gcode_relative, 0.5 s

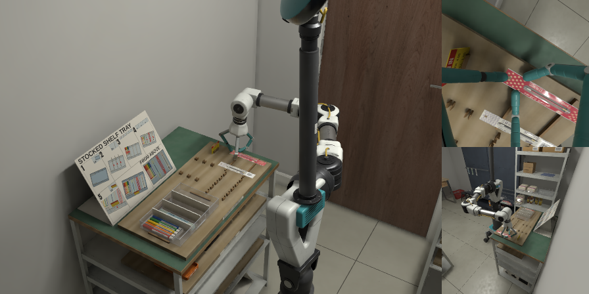R 608 -404 9, 10 1 -99, -99 -13 -10, 28, tips 0 -20 167, 18 10 167, -18 11 167. Base. Camera -610 1147 1491, 52 -62 -59, -77 -64 0

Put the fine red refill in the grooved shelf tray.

G91 G1 X-0.4 Y14.3 Z14.5 A0.2 B-0.5 C0.0 S26.2
M100 (thumb) 0.0 0.6 0.4
M100 (index) -1.1 -0.7 -0.6
M100 (middle) 1.0 -0.8 -0.6
